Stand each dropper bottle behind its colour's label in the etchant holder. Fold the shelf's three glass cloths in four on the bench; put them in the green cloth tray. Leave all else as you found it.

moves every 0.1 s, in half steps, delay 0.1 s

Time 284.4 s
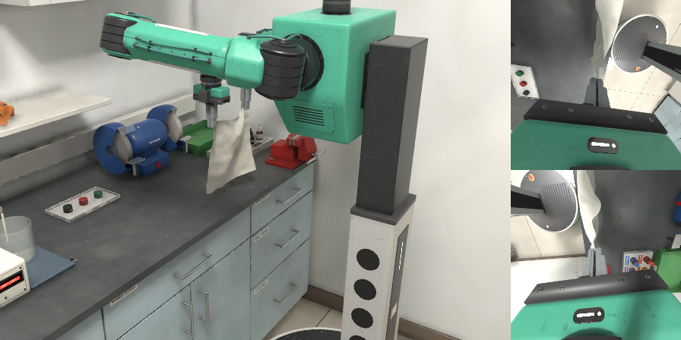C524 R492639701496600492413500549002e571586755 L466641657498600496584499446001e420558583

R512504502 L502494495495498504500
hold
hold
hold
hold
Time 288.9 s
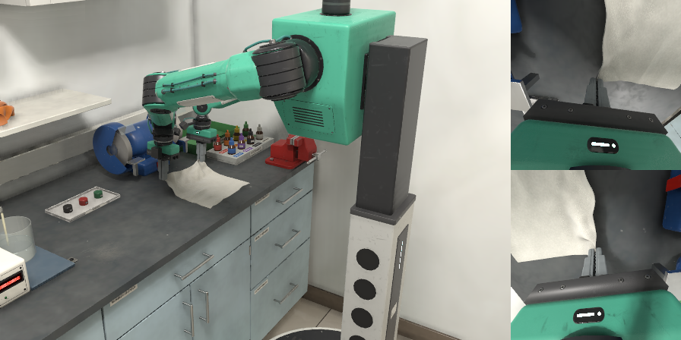C524 R448700732495600492415500553002e538612738 L419700685495600492585500447001e437600608

R500496496
hold
hold
hold
R508486493 L506484489
R516472487 L514472481
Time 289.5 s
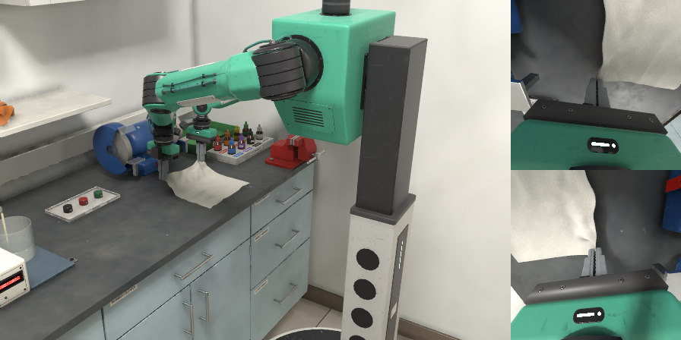C524 R448700732495600492415500553002e538612738 L419700685495600492584500447001e437600609

R527460481 L521462472
R538458476 L532460466
R546464471 L542466464
R549474467 L548476464e481474480
R551484465 L552486464e486478482
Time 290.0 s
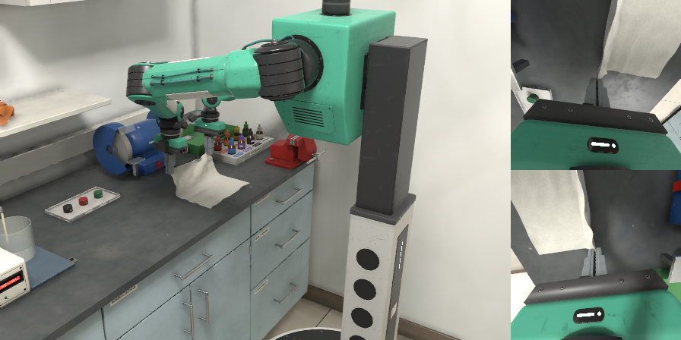C524 R458691726495600493415499553002e547608744 L428691677495600493584500446001e429592600

R552494464 L552492464e489488483
R552504464 L552504464e493498488
R553512466 L551512465e496506489
R551518467 L551518465e497508493
R549522466 L549524466
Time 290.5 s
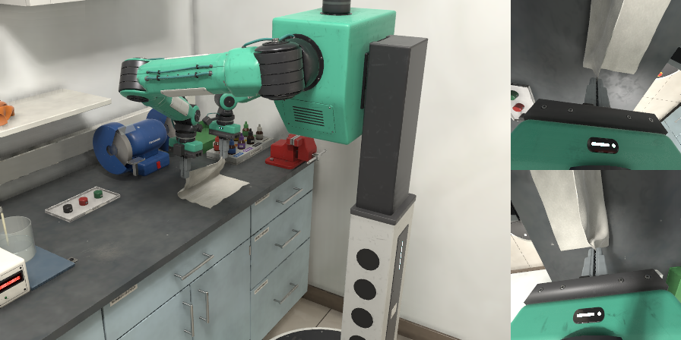C524 R472692717495600492415500553002e558607748 L442691668495600493585500447001e426588595

R544526470e520508501 L543528468
R537530474 L538530472
R535534475 L535534475
R533536476 L532536477
R527530481 L527532481
